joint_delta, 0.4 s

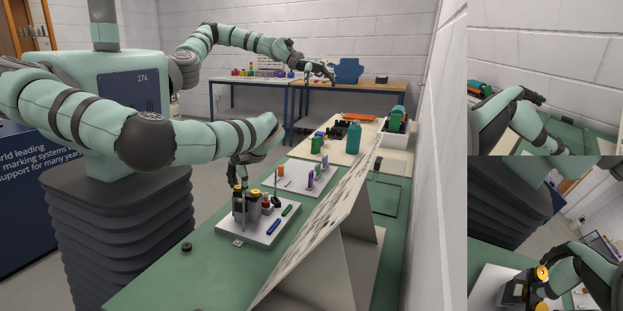R joints 81 13 -79 79 139 -84 -53, 321 113 107, 0 0 -100, -87 50 0, 35, tips 12 16 104, 20 63 105, 5 63 105. L joints 75 130 -88 111 -45 22 -158, 408 513 340, 49 -59 -64, -77 -64 0, 81, tips 13 9 104, 18 -86 105, 4 -88 105. Torso joints 315. Base. Camera 682 -500 469, -49 80 -36, 86 52 -2

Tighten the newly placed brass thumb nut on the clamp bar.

R556340488288680111252501t500500500i500500500m500500500 L499501501501499500501500t500500500i500498500m500500500 B500500500
